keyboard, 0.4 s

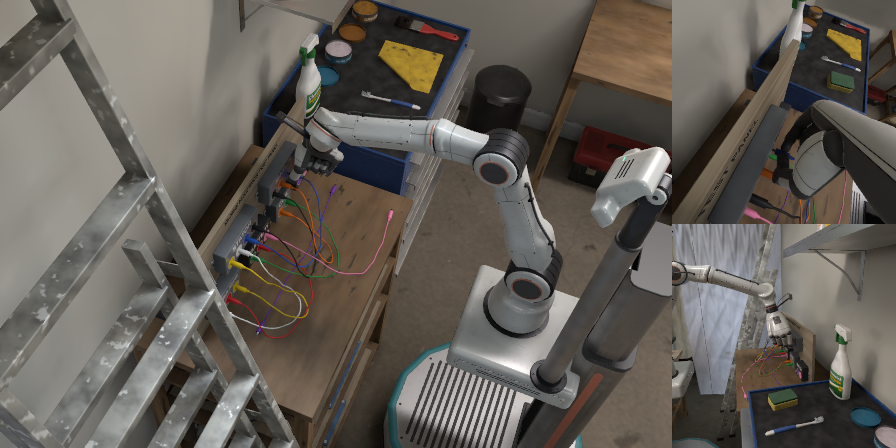R -26 1543 1352, -40 90 -19, 34 34 88, 0, tips 25 53 155, 26 78 157, 9 63 90, -14 61 81, -31 59 73. Base. Camera 1737, 4 79 61, 100 -5 0

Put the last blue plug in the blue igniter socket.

> a1 f4 w1 thumb 0 2 0 index 0 -2 -1 middle 0 1 -1 ring 0 0 -1
